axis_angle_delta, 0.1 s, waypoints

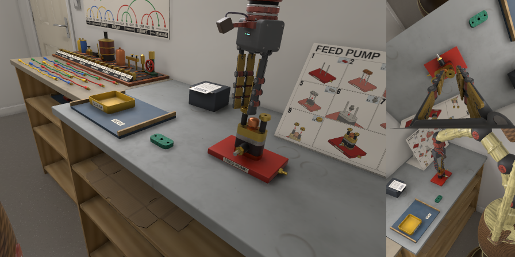R 682 68 1005, 0 0 -100, 11 99 0, 32. Camera 312 -327 1194, 45 77 -45, 88 -48 6

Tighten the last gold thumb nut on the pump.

position: 0.1 0.0 0.0; rotation: 0.00 0.00 1.00 40.5
